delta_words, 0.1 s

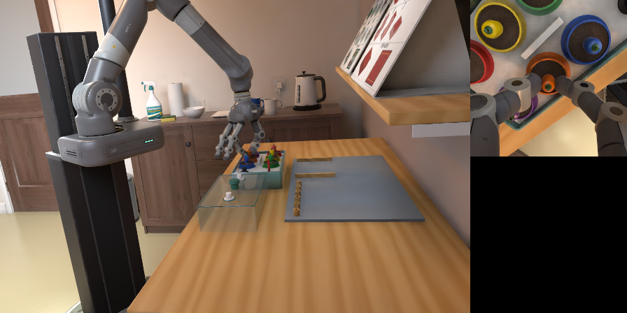R 17 329 1296, 3 100 -7, -84 -1 -55, 13, tips 0 -20 176, 30 110 168, 0 16 178, -30 111 168. Base. Camera 422, -2 26 97, 100 9 0

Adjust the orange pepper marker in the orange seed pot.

R right 0 tipnear 1 close 13t500504499i500500500m500495498r500500499 B500500500
